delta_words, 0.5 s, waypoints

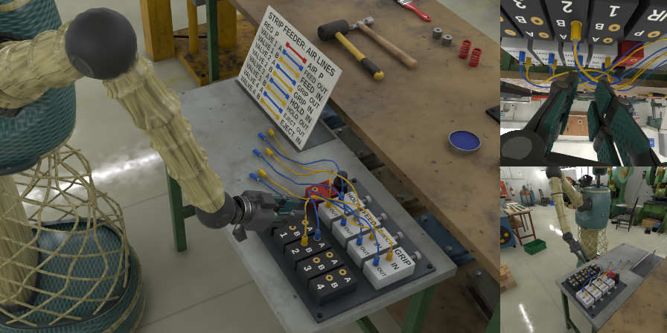R 104 1141 1048, 76 50 42, -37 -20 91, 23. Base. Camera 2052, 0 69 73, 100 0 0

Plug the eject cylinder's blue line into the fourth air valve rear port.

R left 6 up 43 away 34 tipnear 1 cw 6 tipleft 21 B500500500
